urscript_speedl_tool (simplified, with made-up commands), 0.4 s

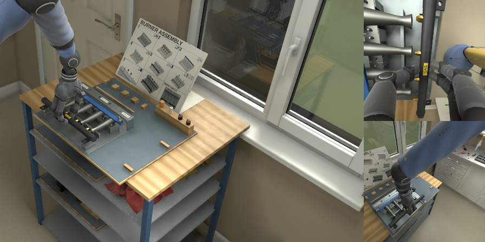R -329 1149 1406, -7 100 -7, -65 -10 -75, 18, tips 0 -21 175, 15 20 177, -15 19 178. Base. Camera 2131, 7 62 78, 99 -12 0

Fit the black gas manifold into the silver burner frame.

speedl(in_tool([0.000, -0.013, 0.043, -0.09, 0.04, 0.00]), a=5)
rq_move(250)
set_thumb([0.000, 0.000, 0.004])
set_index([0.000, 0.000, 0.000])
set_middle([0.000, 0.000, 0.000])
set_base([0.000, 0.000, 0.000])
